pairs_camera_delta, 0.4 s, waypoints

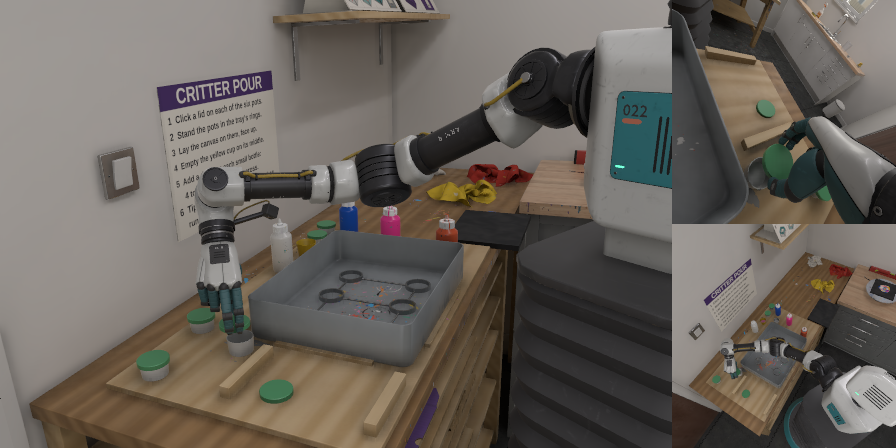R -185 170 1034, 4 95 31, 18 30 -94, 51, tips 15 14 124, 24 80 125, 6 80 125, -10 41 58, -21 40 53. Base. Camera 568, -4 -95 -32

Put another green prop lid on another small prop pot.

position x=+5 y=-11 z=+11 rotation rx=-0.1 ry=-6.6 rz=-2.5 grip=-14 thumb thumb_x=+1 thumb_y=+6 thumb_z=+0 index index_x=-1 index_y=-4 index_z=-1 middle middle_x=+0 middle_y=-3 middle_z=-1 ring ring_x=+0 ring_y=+1 ring_z=-1 little little_x=+0 little_y=+0 little_z=+0 | base forward=+0 left=+0 turn_left=+0.0
